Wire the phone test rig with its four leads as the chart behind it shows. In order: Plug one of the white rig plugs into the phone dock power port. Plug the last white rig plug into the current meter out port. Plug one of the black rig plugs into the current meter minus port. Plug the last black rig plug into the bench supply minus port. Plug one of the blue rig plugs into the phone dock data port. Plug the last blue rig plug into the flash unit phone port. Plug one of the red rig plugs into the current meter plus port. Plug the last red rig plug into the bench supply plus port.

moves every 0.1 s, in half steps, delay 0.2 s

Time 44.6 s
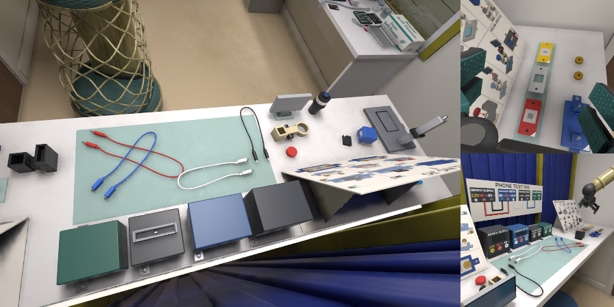C561 R367602294428558462475530592112e339499386

hold
B501500503
B502500511
B504500522
R504500500 B507500534
B509500544
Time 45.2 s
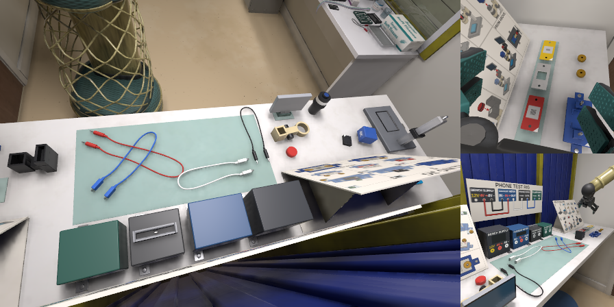C561 R371602293429558460473530592112e341499385

R504500500 B511501553
B513501561
R504500500 B514501566
B515501572
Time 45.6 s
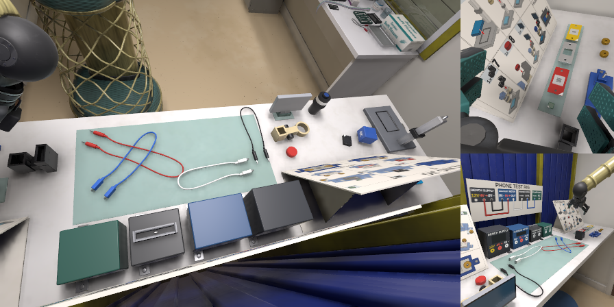C561 R404602291436558450460530587112e357499378

R502500501 B516501576
B516501578
B516501578
B516501576
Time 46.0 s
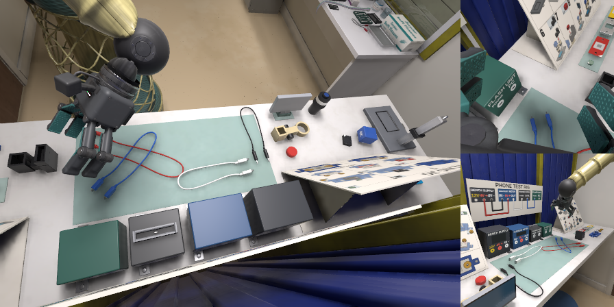C561 R452602296448558437442530576112e387499371

B516501573
B514501567
B513501561
B511501553
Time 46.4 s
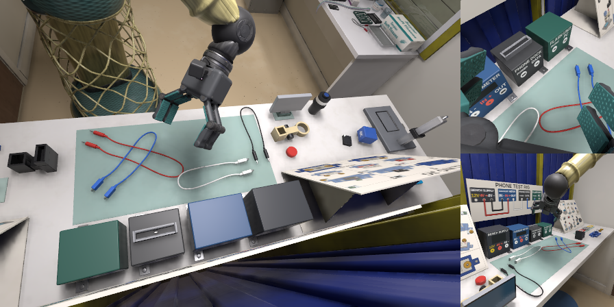C561 R499602313464558427426530561112e419499371

R498498499 B509501544
B507500533
R497498498 B505500523
B503500512
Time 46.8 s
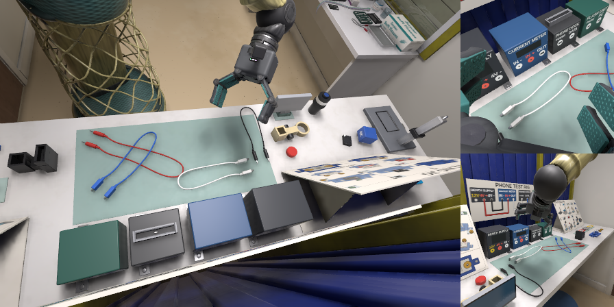C561 R527602330475558423418530549112e441499376

R497500498
hold
hold
hold
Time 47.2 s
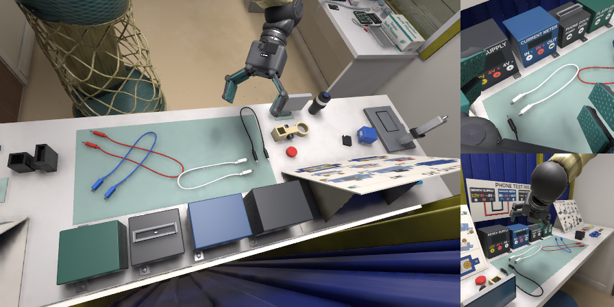C561 R532602333478558422416530546112e447499377

R500500500500498500460
R500502496502490501460
R502506489501480503460
R504510486501472503473
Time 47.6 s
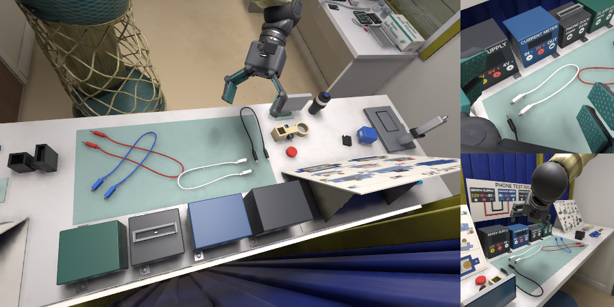C561 R532602333479558422416529545104e447498377

R505512484502466504500e471486478
R505512484502464504500e468486472
R504512486502464504500e468486475
R504512489502464504500e469486477
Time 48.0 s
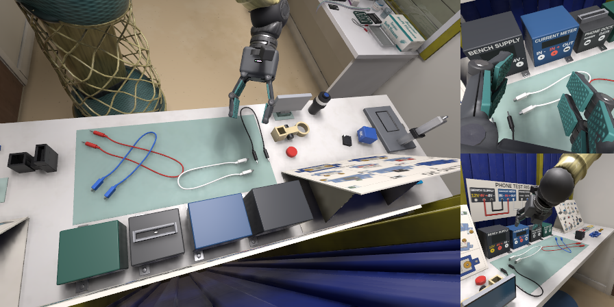C561 R533604330495559419407526525067e442496375

R504512489501464503500e467488476
R503510488501466503500e468490475
R503512490502466504500e468492475
R505512491500464504500e470494473
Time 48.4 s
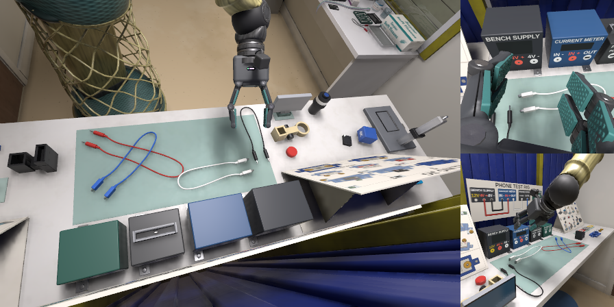C561 R534607327515560421403524500067e436493369

R504512493500464504500
R501512494501464503500
R501512494500464504500
R501512494500464504500e463502464
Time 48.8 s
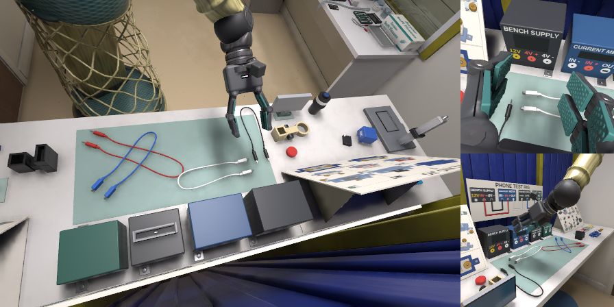C561 R535610325533561428406520474067e430492364

R503510495500464504500e461506459
R500512496499464502500e463508460
R502512497499464502500e464510463
R501512498498464503500e463512460
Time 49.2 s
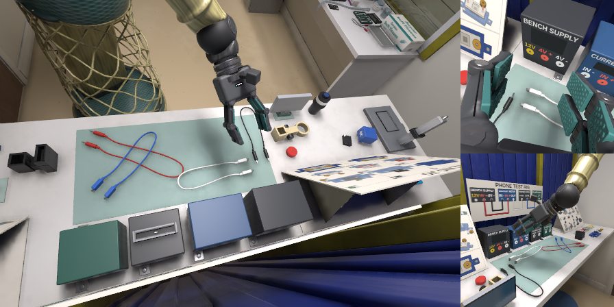C561 R535613323549562438416517449067e422492357

R498512499498466503500e461514459
R496512500498466503500e461518456
R497512501498464503500
R498510499499464502500
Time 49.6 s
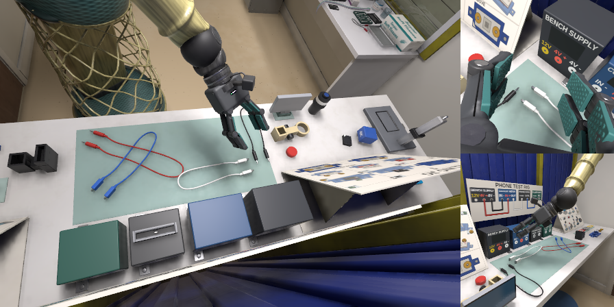C561 R535615323562562452432513428067e415495349

R496512500497464501500
R496512500496464502500e452536447
R496512500496464502500e451540446
R495510501497464501500e451542448
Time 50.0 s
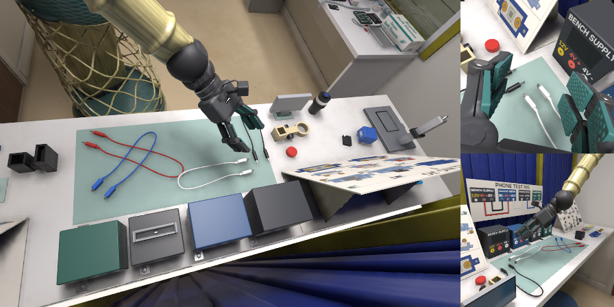C561 R535618323571563469453510412067e406499339

R492510502497464501500e455540455
R492512502497464501500e460538461
R492510502497464501500e468534467
R490510501497466501500
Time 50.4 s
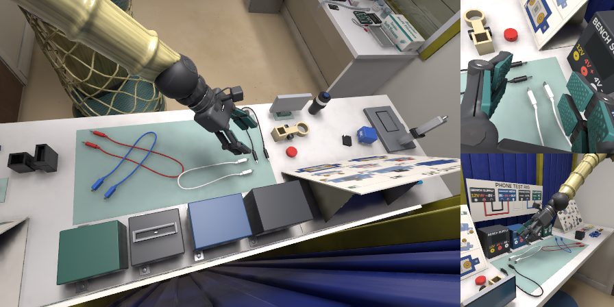C561 R533621323576564488478507403067e397508329

R489512503496466500500
R487512502496464500500
R487512502496464500500e501506498
R485514503496464500500e511498504
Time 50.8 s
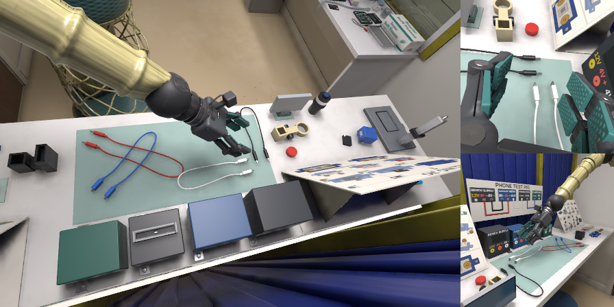C561 R531624324577564506505503400067e391513324

R486512504497466501500e515496506
R487516499497474501500e516500505
R489522496498484499500e514504504
R493516496
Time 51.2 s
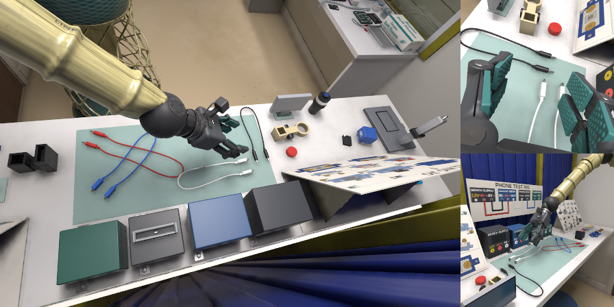C561 R528627324573564524531500405067e392514324

R498504499
hold
hold
hold
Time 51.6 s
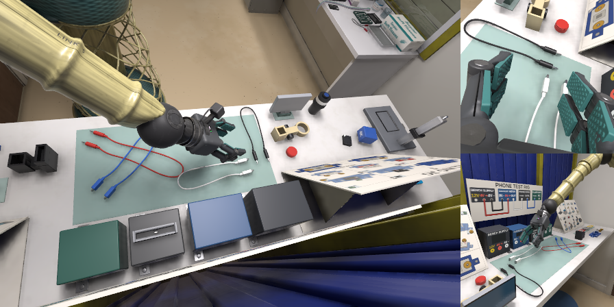C561 R526629324572564527535500406067e394515324

hold
hold
hold
R502500501
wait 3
R513510501500500500464e522502506
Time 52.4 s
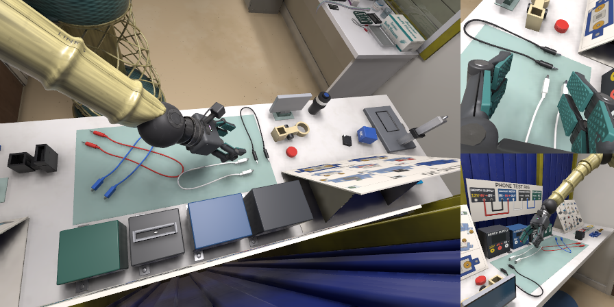C561 R527629324572564527535500406067e394515324

R526524499e542510508
R539536497e546524504
R542540495500502500500e543536497
R535536495e537536496
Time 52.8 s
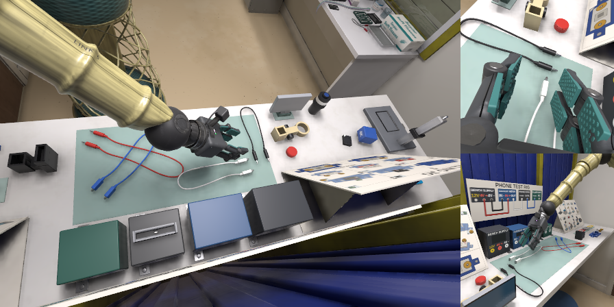C561 R530633324572564527535500406036e399516325

R528526496500502500500e525528496
R517512498
R505504503
hold
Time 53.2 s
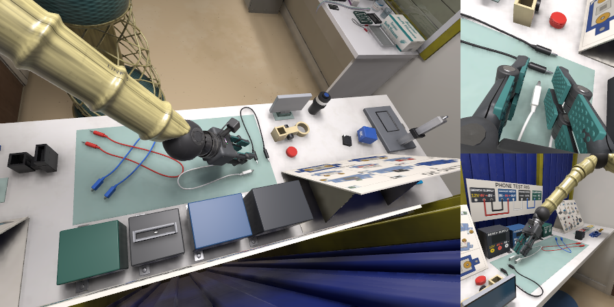C561 R538640322572564527534501406031e407522325

hold
hold
R502500501
R498502503497500494486
R494504510490498482500
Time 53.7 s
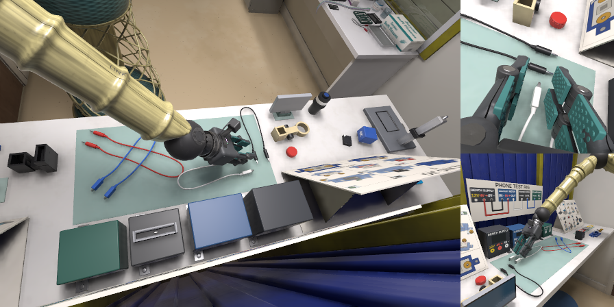C561 R538640322572564526534500406031e408523325

R490506513485496475500
R490506513485496470500
R492504514487496471500e406628438
R490504513487496474500e414628452
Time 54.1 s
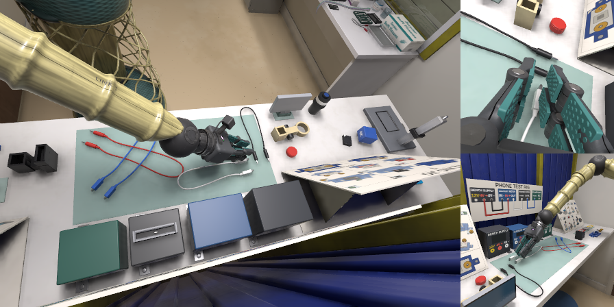C561 R537641324578558523535490407017e397534316

R490502513486496476500e420632462
R491504511486496476500e424636472
R492504509489498475500
R493508508492498482500
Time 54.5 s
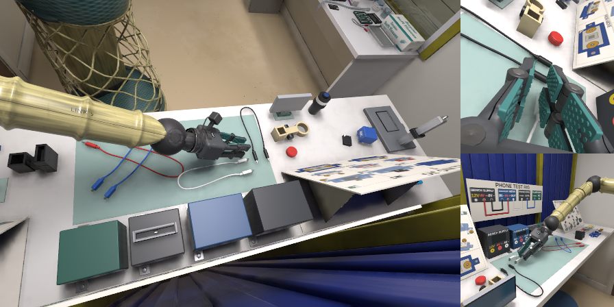C561 R535642328587545520534474410017e379560305

R494514503
R500514500499500495500
R505508491
R507504481
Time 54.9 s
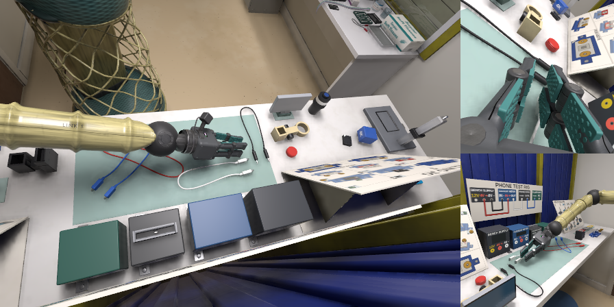C561 R534645329591536519532464412017e370580303

R512500479500502500500
R513502482500506500500
R510502478500510500500
R510502476500512500500e496538502
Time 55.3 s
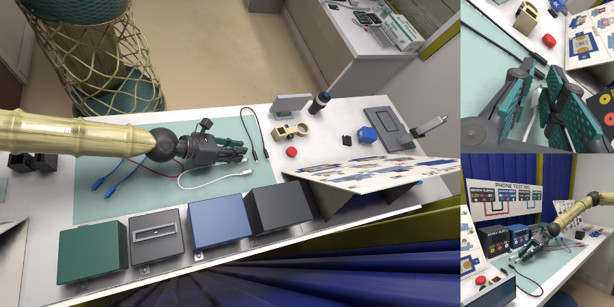C561 R535646325592535518531464412017e370582303

R509502477500514500500e494546503
R507502483502514501500
R504500489503512499500
R502500489509510501500
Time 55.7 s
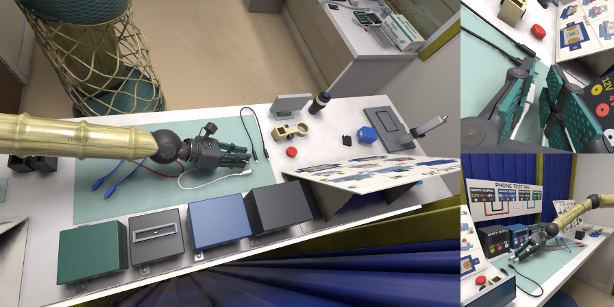C561 R537647320593535510524464410017e370589304

R501502491519510504500
R502504492527508504500
R503510495532506505500
R503514495531504507500
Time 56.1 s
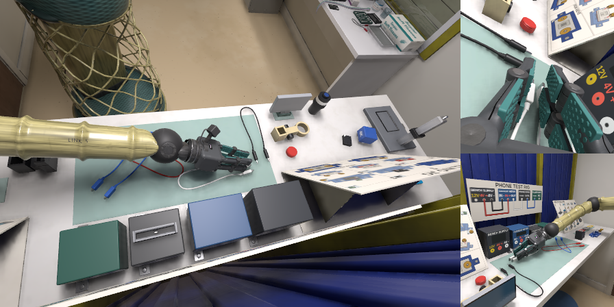C561 R538646318593536506517472406017e369592304

R501520494530502508500
R503520495524502507500
R504522498513500505500
R503524499505500503500
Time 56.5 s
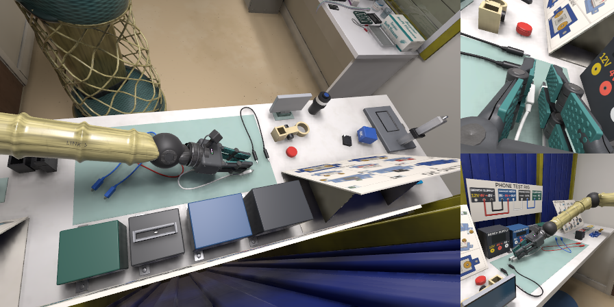C561 R538646317592536511514494401017e372583304

hold
hold
R502508501501500503500
R501494503502498501500
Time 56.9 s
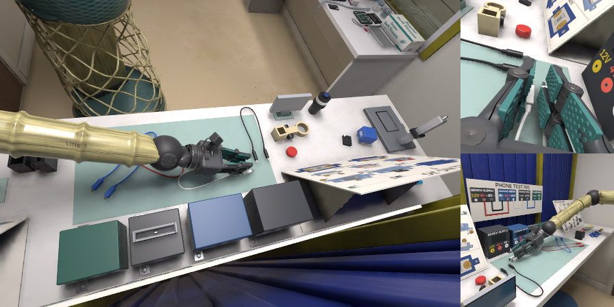C561 R538645316592536512514498401016e373580304

R493492500502492501500
R486492504503486502500
R486494504502488504500
hold
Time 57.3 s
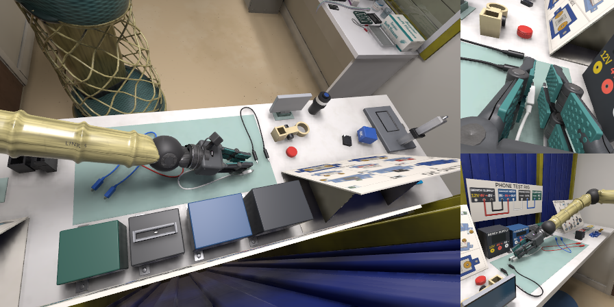C561 R537645316592537515516499401017e374576304

hold
hold
hold
R501498503
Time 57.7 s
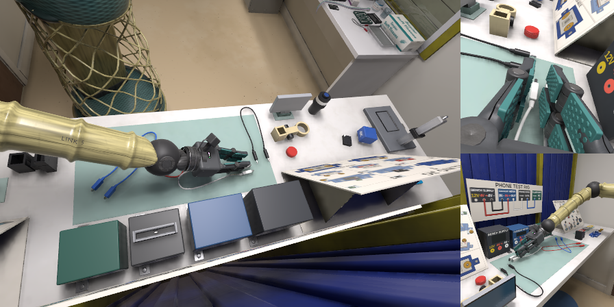C561 R536644316591537519521500402017e377566305

hold
R499500502
hold
R501498503
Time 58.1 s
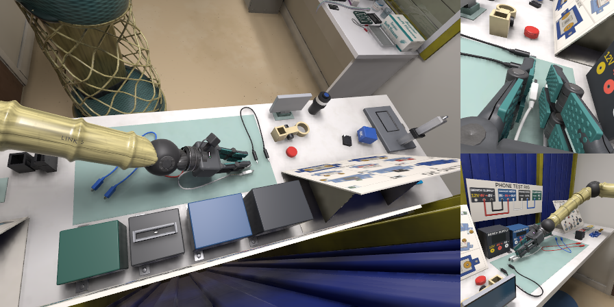C561 R536644316591538520521500402017e377565305

hold
hold
R500510500
R500520500
R500520500
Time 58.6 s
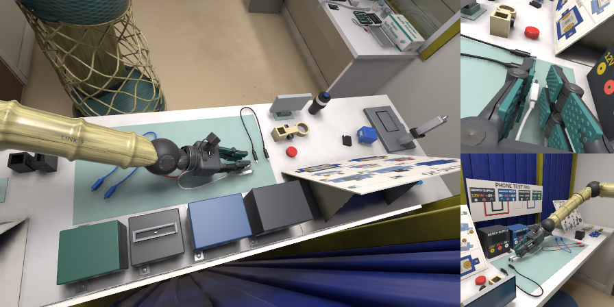C561 R536644317591538520521500402017e377565305

R500514500
R500510500
R502508501
R502504501
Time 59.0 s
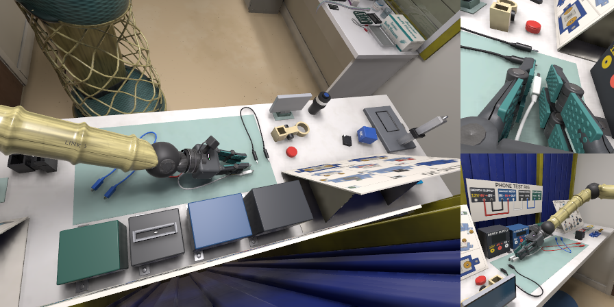C561 R536648316590538520521500402017e377569304

R500502500
hold
hold
R503498502
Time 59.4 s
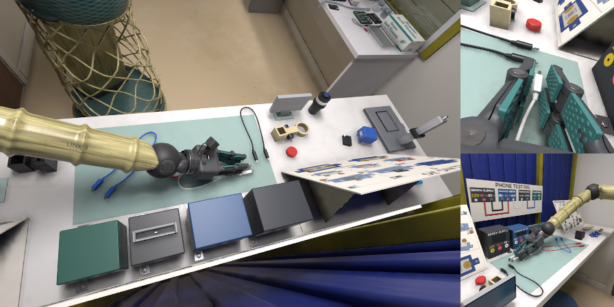C561 R536649316591537520521500402017e378570304

R508496502
R510496506
R509498508
R503498515
R499498522
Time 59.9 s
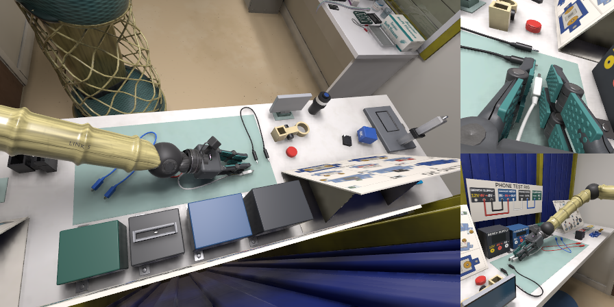C561 R537648317591538520521500402017e379569305

R496498527
R495498529
R497490517
R497480505
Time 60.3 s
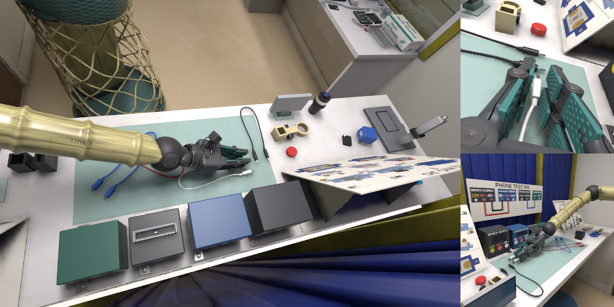C561 R537648321590538520521500402017e377572304

R496474500
R493474500
R496484500
R497494501
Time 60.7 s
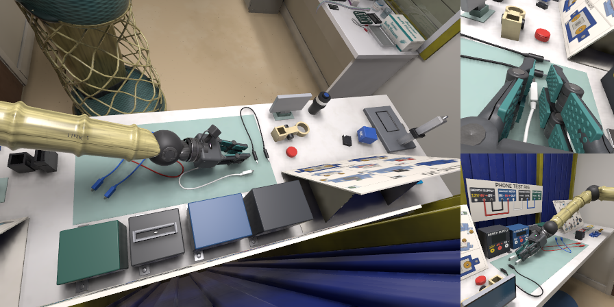C561 R536644323591538520521500402017e375571304

hold
hold
R500502512487494495500
R499504522475490492500
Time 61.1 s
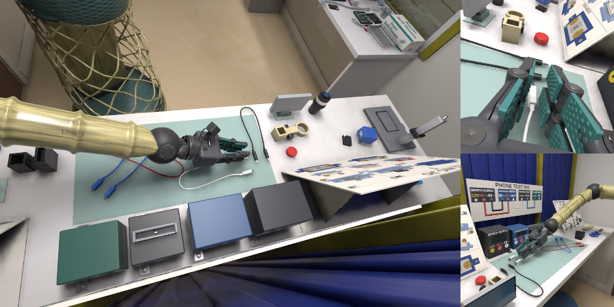C561 R535642323590538520521500402017e374569304

R497508526468488491500
R496504523469488489500
R497504526469488489500
R496506523473488491500
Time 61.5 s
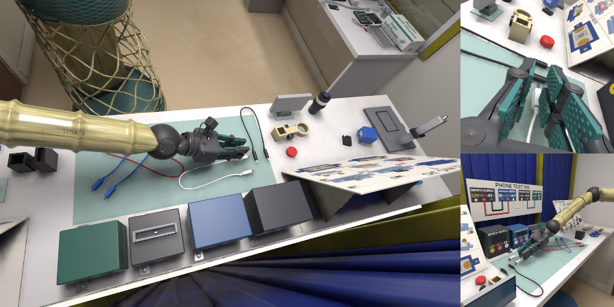C561 R535643327591537519527484405017e372576303

R497514517482492494500
R500516507
R503512495
R507504483
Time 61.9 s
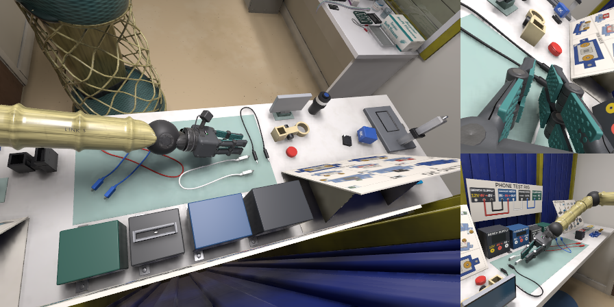C561 R534645331592535520533464413017e370583303

R509502480500502500500
R510502478500506500500
R511506474500510500500
R512510472502512501500
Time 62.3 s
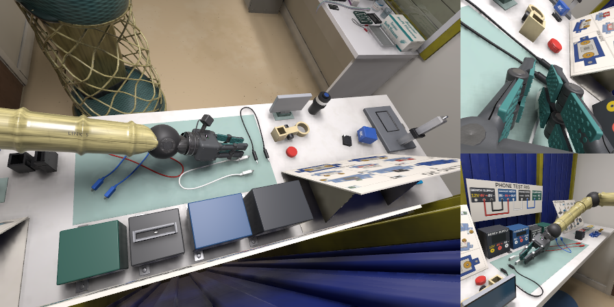C561 R535646329592535520532464413017e371584304

R510510476502514501500
R508504482502514501500
R505498487502512501500
R503498490504512500500
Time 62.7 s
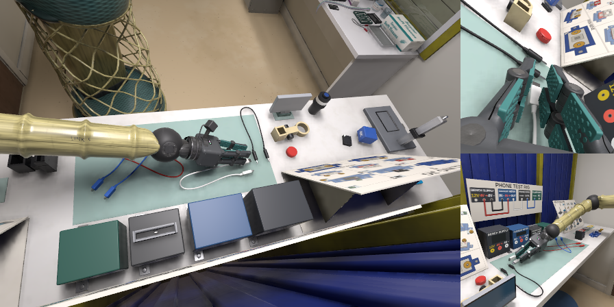C561 R538648323593535512525464410017e370590304

R502502492515510502500
R502504492525508505500
R504506493531508507500
R503508495533506508500
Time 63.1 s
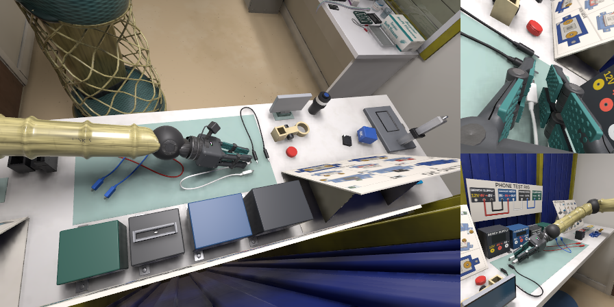C561 R538648321593535506518470406017e369596305

R502512497531502507500
R503508495526500503500
R502506497514500504500
hold
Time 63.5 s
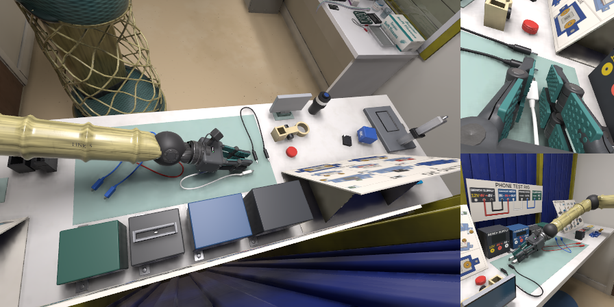C561 R539649319592537511515493401017e373587304

hold
R500504500500500500491
R500504500500500500491
R500504500500500500492
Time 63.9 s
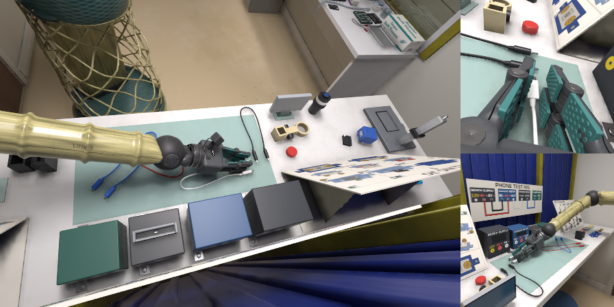C561 R539649319592537514515500401017e375581304

R502504501499500502492
R502504501499500502492
hold
hold
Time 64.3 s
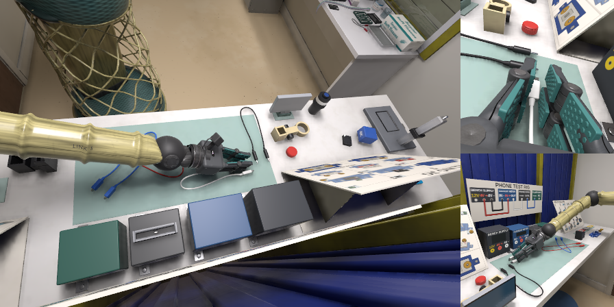C561 R539649319592537514515500401015e375581304

R497478501499504502500
R496454500499510506500
R496440500498518511500
R496440500498526515500
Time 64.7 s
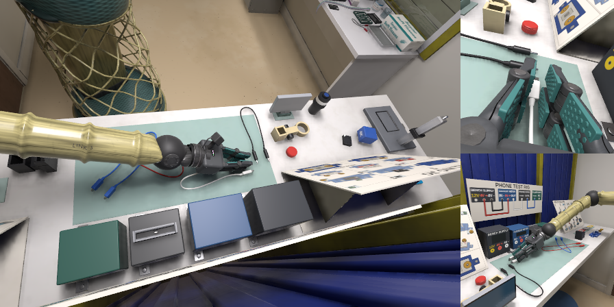C561 R539647319592538513514500401015e374582304

R490444494499532518500
R482448492502534517500
R471456490502534517500
R462466485503534515500
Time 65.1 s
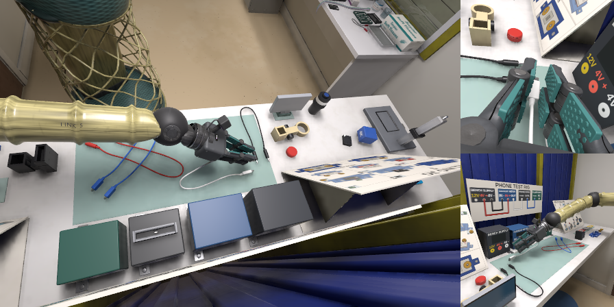C561 R537635318588548496496500400015e370584303

R454478480504536514500
R448490479503536511500e482496499
R445496479501536510500e482504499
R447500480502536508500
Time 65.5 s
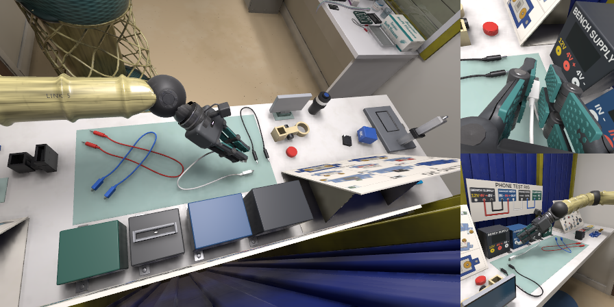C561 R529627315578558476470501405015e367580303

R443502478502538504500
R439500478500540500500
R438502480497538498500e479512500
R439502478495538497500e486516501
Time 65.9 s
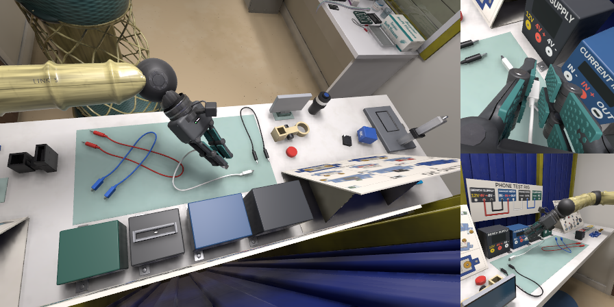C561 R516627310566562457445500416015e363581303

R442502480494538494500
R443502483491536492500
R444502486488534493500
R445504487486534492500e497516501
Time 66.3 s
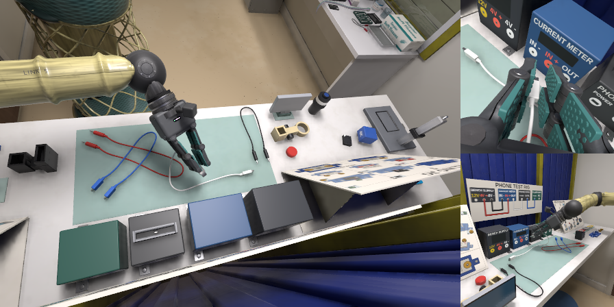C561 R503627306553559439424500435015e358583303

R448508486483536493500e504524500
R452516483483534493500
R466528487482530494500e528502500
R478534490482528494500e554462499
